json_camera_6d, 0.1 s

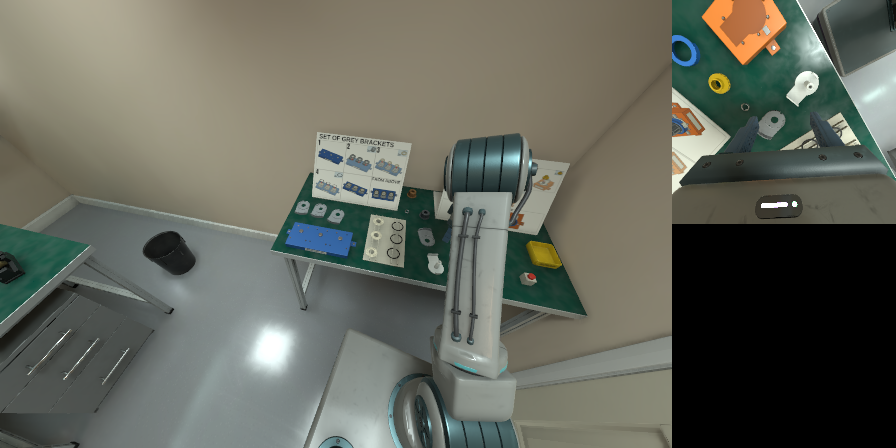R 411 30 791, 0 66 76, -72 52 -46, 74. Base. Camera 769, 0 -65 -76
{"arm": {"position": [0.411, 0.030, 0.791], "rotation": [0.690, 0.549, -0.472, -0.724, 0.519, -0.455], "gripper": 0.074}, "base": [0.000, 0.000, 0.000]}

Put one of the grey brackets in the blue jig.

{"arm": {"position": [0.403, 0.022, 0.822], "rotation": [0.456, 0.680, -0.574, -0.890, 0.344, -0.300], "gripper": 0.074}, "base": [0.000, 0.000, 0.000]}
